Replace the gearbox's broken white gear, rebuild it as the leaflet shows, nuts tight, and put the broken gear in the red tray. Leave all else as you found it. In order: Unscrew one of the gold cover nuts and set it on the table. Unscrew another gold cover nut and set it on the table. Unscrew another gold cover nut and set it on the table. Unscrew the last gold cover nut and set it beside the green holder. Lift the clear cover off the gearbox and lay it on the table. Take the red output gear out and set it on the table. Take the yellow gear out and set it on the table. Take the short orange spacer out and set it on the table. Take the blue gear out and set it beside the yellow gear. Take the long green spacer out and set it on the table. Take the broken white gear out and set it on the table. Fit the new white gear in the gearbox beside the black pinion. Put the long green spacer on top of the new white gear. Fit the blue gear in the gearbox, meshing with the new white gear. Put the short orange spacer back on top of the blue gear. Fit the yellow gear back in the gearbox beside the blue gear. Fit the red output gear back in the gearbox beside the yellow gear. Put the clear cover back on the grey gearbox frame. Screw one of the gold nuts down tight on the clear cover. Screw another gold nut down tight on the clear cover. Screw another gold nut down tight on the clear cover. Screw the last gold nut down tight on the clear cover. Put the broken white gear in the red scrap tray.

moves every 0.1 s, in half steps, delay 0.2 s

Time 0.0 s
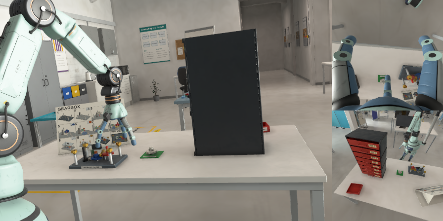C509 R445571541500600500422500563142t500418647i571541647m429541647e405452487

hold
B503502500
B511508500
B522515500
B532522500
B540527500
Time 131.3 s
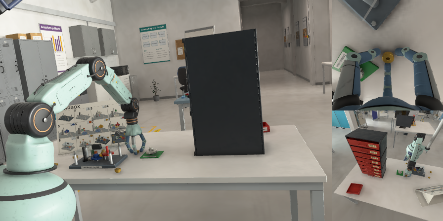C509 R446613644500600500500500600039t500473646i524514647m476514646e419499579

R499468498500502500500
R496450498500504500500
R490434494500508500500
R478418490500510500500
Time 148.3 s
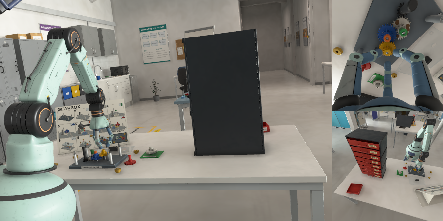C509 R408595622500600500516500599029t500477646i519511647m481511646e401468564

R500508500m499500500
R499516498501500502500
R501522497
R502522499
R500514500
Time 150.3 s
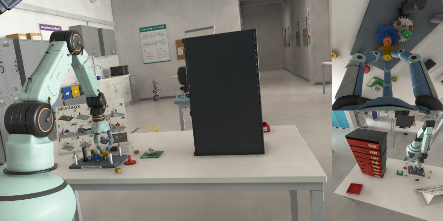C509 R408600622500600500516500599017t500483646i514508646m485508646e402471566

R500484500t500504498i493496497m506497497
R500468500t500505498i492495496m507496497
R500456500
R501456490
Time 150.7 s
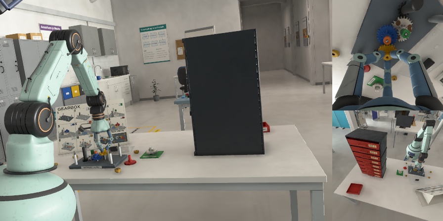C509 R408596622500600500516500599015t500485645i513508646m486508645e402469564

R503468473m507496496
R504480451
R505488433
R506496418
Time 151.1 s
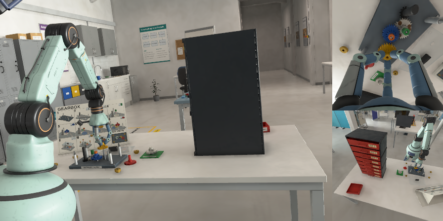C509 R409590618500600500516500599015t500485645i513508646m486508645e401464559

R507502406
R507512408
R508526417
R505544435
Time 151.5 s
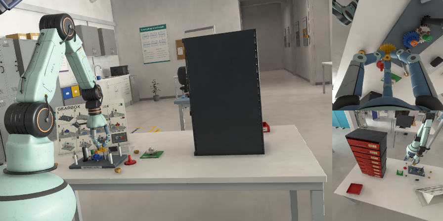C509 R410589599500600501517499599015t500485645i513508646m486508645e401457549

R502560455
R502564471
R501556486
R500544496t500507497i490494494m509495495
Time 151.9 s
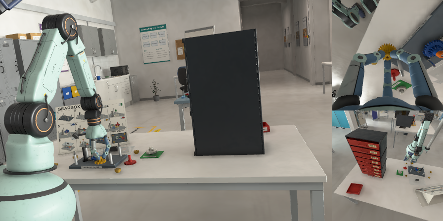C509 R412600586499600500516500599015t500485645i513508646m486508645e404458549

R499528498500498500500t500508496i488493493m511494494
R500516500t500505498i492495496m507496497
R500508500
R501504502m507496496
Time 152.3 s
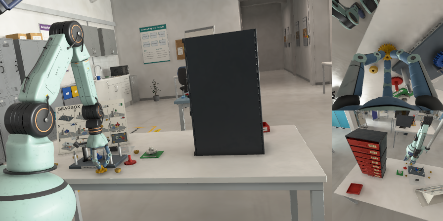C509 R412609585499600500516500599014t500485645i513508646m486508645e407464556

hold
hold
hold
Rt500503499i496498498m504498498
Rt500499500i499500500m500500501
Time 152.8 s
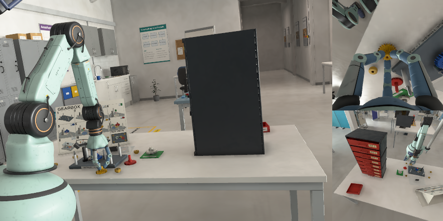C509 R412609585499600500516500599014t500485645i513507646m486507645e407464557

Rt500498500i502501500m498501500
Rt500496500i504502500m496502500
Rt500493500i508504500m493504500
Rm495503501
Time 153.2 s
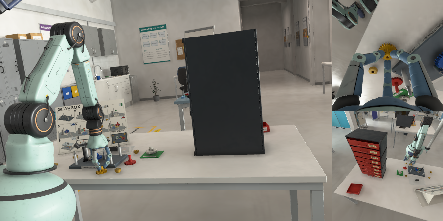C509 R412609585499600500516500599017t500483646i514508646m485508646e407464557

Rt500496501
Ri502501501m498501501
R500496500m499501500
R500490500
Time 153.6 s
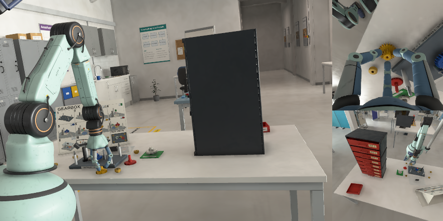C509 R412609585499600500516500599031t500476646i521512646m480511646e407464557

R498478501500494500500
R499460505500482500500
R495448515500472500500
R488444532500466500500
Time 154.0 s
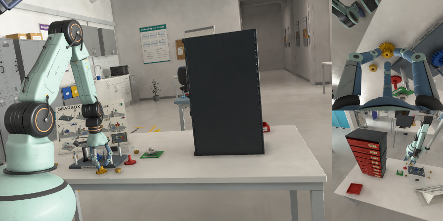C509 R412604586500600500510500600032t500476647i521512647m479512646e406461553

R483454547500464500500
R480468558500464500500
R478482566498464501500
R477492568500462500500
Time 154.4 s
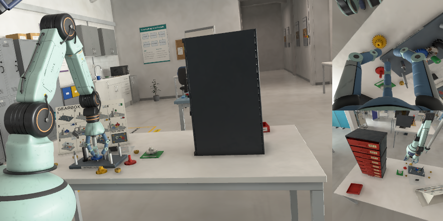C509 R409595593500600500486500599032t500476647i521512647m479512646e402457549

R477500568500462500500
R476502567500464500500
R477504561501468502500
R481504552501472502500
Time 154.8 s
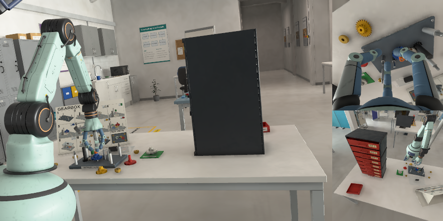C509 R403593608500600499458501591032t500476647i521512647m479512646e400460555

R489506536502480499500
R492506518502490499500
R496504509
R499502503500498500500
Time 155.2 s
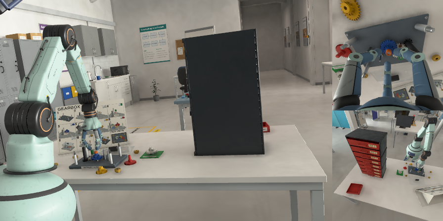C509 R399594618500600500442500582032t500476647i521512647m479512646e397465562

hold
hold
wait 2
R502506499t500502499i497499499m502499499
R502514499501500502500t500506498i492496497m507496497
